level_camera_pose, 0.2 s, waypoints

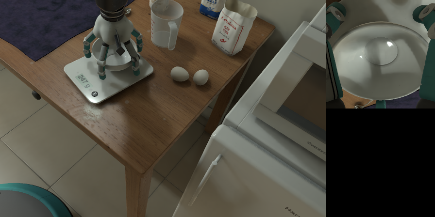R -81 618 598, 0 100 0, -78 0 63, 144, tips 0 -82 146, 75 -24 147, 46 64 147, -46 64 146, -75 -24 147. Camera 664, 8 82 56, 100 -9 0
R480654399500600500422500563144t500500500i500500500m500500500r500500500l500500500

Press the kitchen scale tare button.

R480651399500600500422500563152t500497500i505498500m503504500r497503500l496499500
